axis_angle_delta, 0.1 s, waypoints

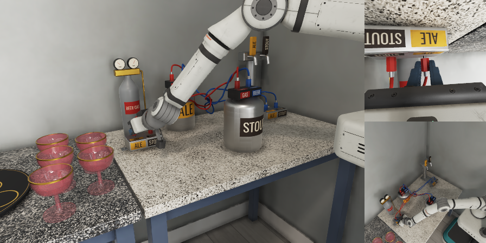R 642 584 64, 81 30 -49, -35 94 1, 16. Camera -240 733 375, 89 -34 -31, -37 -93 -4

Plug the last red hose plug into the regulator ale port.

position: 0.0 0.0 -2.1; rotation: -0.43 0.90 0.08 1.8; gripper: 0.0
